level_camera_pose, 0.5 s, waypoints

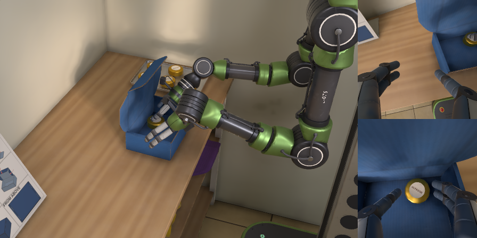R -37 1030 1466, -57 80 21, 34 0 94, 63, tips 0 -41 145, 12 38 146, -12 41 146. L -27 933 1192, -58 79 20, 57 21 80, 71, tips 0 45 145, 12 -44 147, -12 -44 146. Base. Camera 1094, 2 59 81, 100 -4 0
R491757617443580521534500594063t500500500i500500500m500500500 L493733548442579520557521580071t500500500i500500500m500500500 B500500500

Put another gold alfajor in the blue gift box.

R508745629443577529545500589082t500491500i500511500m500508500 L493733548442579520556521580071m500499500
